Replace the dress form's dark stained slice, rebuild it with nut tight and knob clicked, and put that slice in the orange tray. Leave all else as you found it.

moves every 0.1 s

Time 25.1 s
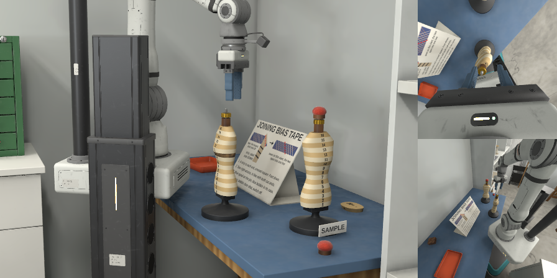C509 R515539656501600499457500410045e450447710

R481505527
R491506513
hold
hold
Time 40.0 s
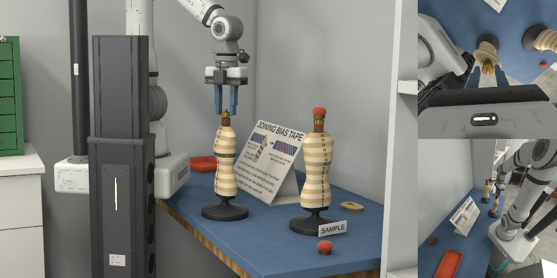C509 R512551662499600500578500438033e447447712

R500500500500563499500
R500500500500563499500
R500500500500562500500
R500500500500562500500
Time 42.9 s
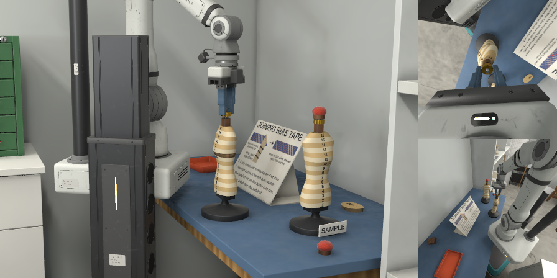C509 R512550661501600499553500585026e447447712

R498500501500438501500
R498500501500437501500
R498500501500437501500
R498500501500437501500
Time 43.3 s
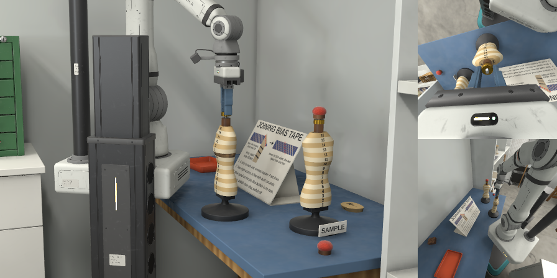C509 R512550662501600500477500597026e447447712

R498500500500437500500
R498500500500437500500
R499500500499438500500
R499500500499438500500
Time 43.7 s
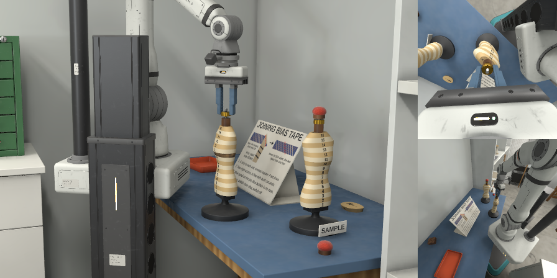C509 R512550662500600501410500543026e447447712

R499500500499437500500
R499500500499437500500
R499500500500441500500
R500500500500462500500
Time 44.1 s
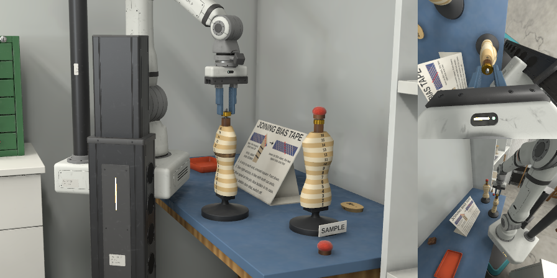C509 R512550662500600500415500448026e447447712

R500500500500485500500
hold
hold
R500500500500500500510
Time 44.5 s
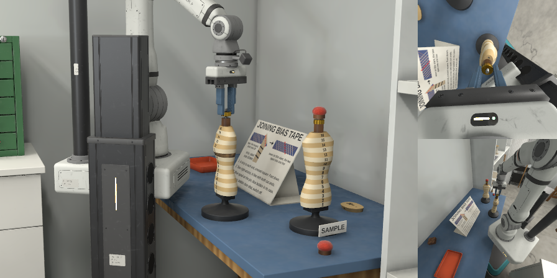C509 R512550662500600500422500437026e447447712

R500500500500500500508
hold
hold
R500500500500504500500
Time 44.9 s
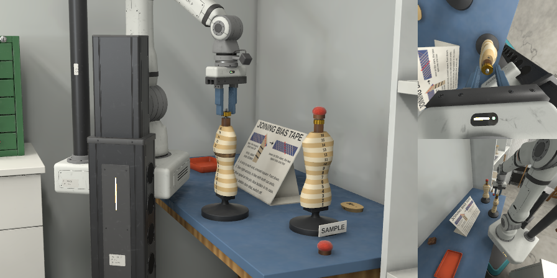C509 R512550662500600500422500437034e447447712

R500500500500525500500
R500500500500548500500
R500500500500560500500
R500500500500562500500
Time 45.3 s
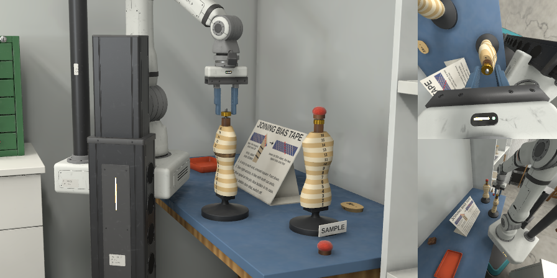C509 R512550662500600500401500488034e447447712

R500500500500563500500
R500499500500563500500
R500499500500563500500
R500500500500563500500
